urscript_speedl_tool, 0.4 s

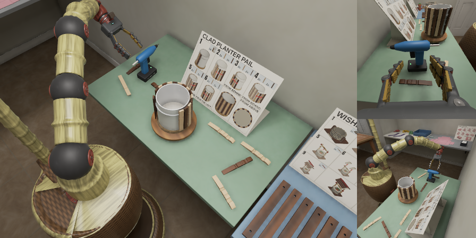R -226 870 993, 68 50 -54, -62 0 -78, 80. Base. Camera 1001, 0 83 55, 100 0 0

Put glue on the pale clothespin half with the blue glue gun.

speedl(in_tool([0.000, 0.001, 0.077, 0.03, 0.01, -0.02]), a=5)
rq_move(100)
set_base([0.000, 0.000, 0.000])
